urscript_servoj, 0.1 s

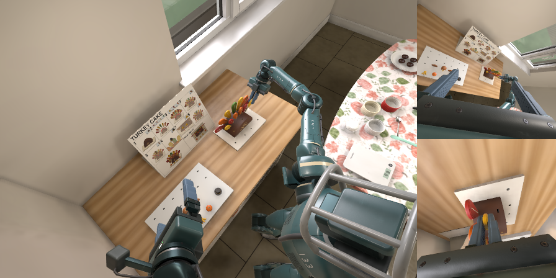R joints 108 107 -106 50 -66 95 -104, 206 -713 110, 33 37 -87, -75 66 0, 8. L joints 130 8 -55 44 -67 95 -144, 449 -23 651, 22 -74 -63, -51 -64 57, 110. Torso joints 378. Base. Camera 338 65 1114, 9 -47 -88, -100 -4 -8
servoj([1.8828, 1.8595, -1.8562, 0.8716, -1.1435, 1.6527, -1.8180]) # right
rq_move(236) # right
servoj([2.2613, 0.1396, -0.9596, 0.7689, -1.1766, 1.6630, -2.5161]) # left
rq_move(0) # left
set_torso([0.378])
set_base([0.000, 0.000, 0.0000])

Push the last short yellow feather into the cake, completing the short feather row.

servoj([1.8828, 1.8629, -1.8634, 0.8867, -1.1389, 1.6422, -1.8096]) # right
rq_move(241) # right
set_base([0.000, 0.000, 0.0002])
